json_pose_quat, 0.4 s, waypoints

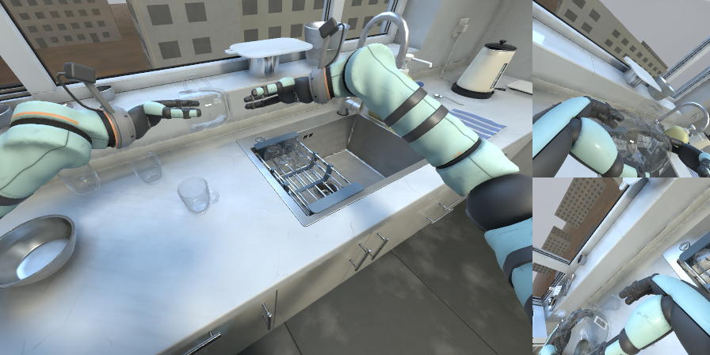R 608 23 295, -32 95 -5, 79 24 -56, 76, tips 12 -5 105, 18 84 106, 4 84 105. L 573 132 287, 28 -96 -10, -91 -29 28, 65, tips 13 -2 105, 18 -80 105, 3 -80 105. Base. Head 0 32. Camera 198 -4 474, 72 0 -70, 0 -100 0
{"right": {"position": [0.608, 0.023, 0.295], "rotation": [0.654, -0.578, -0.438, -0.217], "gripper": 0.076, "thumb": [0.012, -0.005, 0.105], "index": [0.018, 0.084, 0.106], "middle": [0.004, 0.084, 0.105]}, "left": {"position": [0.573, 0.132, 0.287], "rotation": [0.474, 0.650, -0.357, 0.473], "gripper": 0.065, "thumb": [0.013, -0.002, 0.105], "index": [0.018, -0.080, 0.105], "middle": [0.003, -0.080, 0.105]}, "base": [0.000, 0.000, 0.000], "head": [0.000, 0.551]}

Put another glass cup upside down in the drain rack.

{"right": {"position": [0.608, 0.028, 0.295], "rotation": [0.652, -0.579, -0.439, -0.216]}, "left": {"position": [0.573, 0.137, 0.286], "rotation": [0.476, 0.649, -0.356, 0.475], "gripper": 0.050, "thumb": [0.017, -0.038, 0.100], "index": [0.017, -0.053, 0.104], "middle": [0.003, -0.069, 0.105]}, "base": [-0.001, -0.005, -0.017], "head": [0.003, 0.552]}
